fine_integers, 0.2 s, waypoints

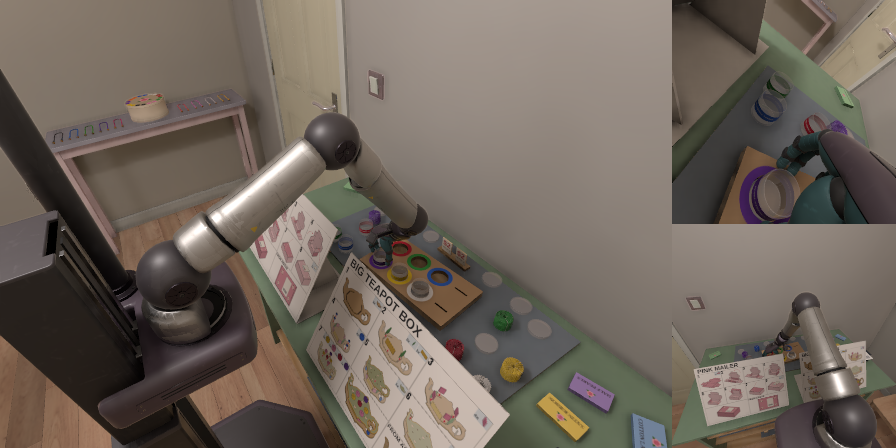R 587 131 54, 0 0 -100, 7 100 0, 56, tips 16 11 124, 24 82 125, 7 82 125, -10 41 61, -21 40 54. Base. Camera 113 -509 816, 36 70 -62, 86 -50 -7
58688,13095,5407,-1036,-31387,2,5595,1572,1118,12441,2433,8224,12534,689,8202,12497,-998,4076,6056,-2135,3960,5432,0,0,0

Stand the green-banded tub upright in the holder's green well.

58688,13164,5923,-1039,-31388,3,5679,1506,1062,12438,2332,8250,12536,685,8240,12500,-998,4076,6256,-2119,3886,5822,-19,0,0
